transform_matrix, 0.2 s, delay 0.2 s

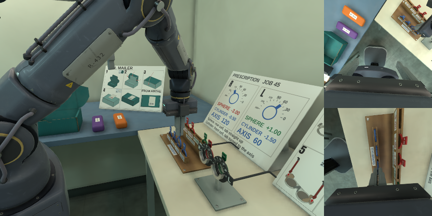R 523 -258 92, 0 1 -100, 84 -54 0, 2. L 377 -27 327, 0 0 -100, 0 -100 0, 110. Base. Camera 25 -614 383, 71 63 -31, 66 -75 -1
right matrix: 0.544 0.839 0.004 0.523 0.839 -0.544 0.008 -0.258 0.009 0.000 -1.000 0.092; gripper: 0.002
left matrix: 1.000 0.000 -0.003 0.377 0.000 -1.000 0.002 -0.027 -0.003 -0.002 -1.000 0.327; gripper: 0.110
base: 0.000 0.000 0.000

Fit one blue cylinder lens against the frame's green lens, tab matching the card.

right matrix: 0.541 0.839 0.059 0.510 0.835 -0.544 0.084 -0.278 0.103 0.004 -0.995 0.171; gripper: 0.000
left matrix: 1.000 0.000 -0.002 0.377 0.000 -1.000 0.001 -0.027 -0.002 -0.001 -1.000 0.327
